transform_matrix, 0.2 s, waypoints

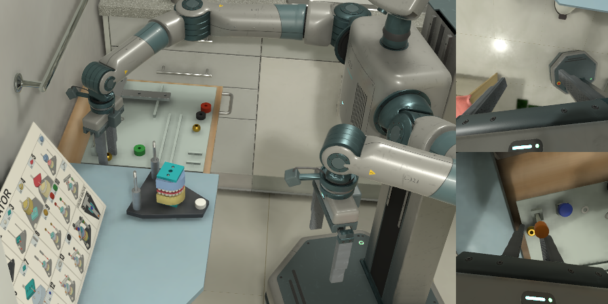R 757 -157 1, 0 0 -100, -59 -81 0, 36. L 355 487 254, 0 0 -100, 0 -100 0, 128. Base. Camera 757 1380 1319, -16 -74 -65, -98 19 3
right matrix: 0.810 -0.587 -0.003 0.757 -0.587 -0.810 0.000 -0.157 -0.003 0.002 -1.000 0.001; gripper: 0.036
left matrix: 1.000 0.000 -0.002 0.355 0.000 -1.000 -0.002 0.487 -0.002 0.002 -1.000 0.254; gripper: 0.128
base: 0.000 0.000 0.000

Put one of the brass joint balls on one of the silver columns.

right matrix: 0.810 -0.587 -0.003 0.757 -0.587 -0.810 0.001 -0.157 -0.003 0.001 -1.000 0.001; gripper: 0.000
left matrix: 1.000 0.000 -0.001 0.355 0.000 -1.000 -0.001 0.487 -0.001 0.001 -1.000 0.254
base: 0.000 0.000 0.001
